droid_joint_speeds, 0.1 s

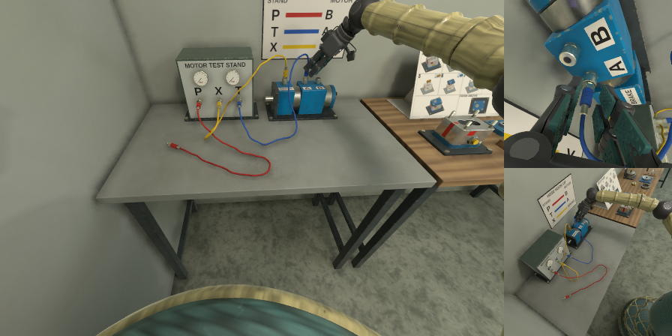R joints 112 15 71 52 133 63 145, 1024 35 1044, 26 52 -82, -90 43 -1, 26. Torso joints 469. Camera 129 23 1322, 69 20 -70, 29 -96 0

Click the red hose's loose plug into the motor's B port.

[0.11, 0.12, 0.01, 0.19, -0.02, -0.05, 0.05, 0.77, 0.000]
